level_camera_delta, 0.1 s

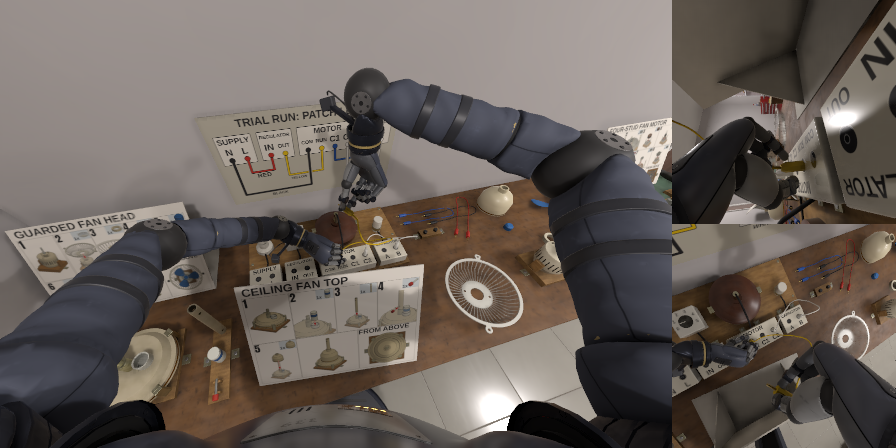R 22 359 356, -43 79 -45, 63 61 48, 0, tips 15 38 124, 16 59 125, 6 45 63, -11 43 56, -22 42 51. L 12 641 400, 69 64 34, -56 17 81, 12, tips 16 -29 124, 15 -67 125, 7 -44 65, -10 -41 58, -22 -41 53. Base. Head 0 50. Camera 714, 0 77 64, 100 0 0

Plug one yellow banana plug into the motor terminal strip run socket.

R500500500t503517494i503483494m500500500r500500500l500500500 L500500500500500500502t500502500i500499500m500500506r500501505l501501504 B500500500 E500500
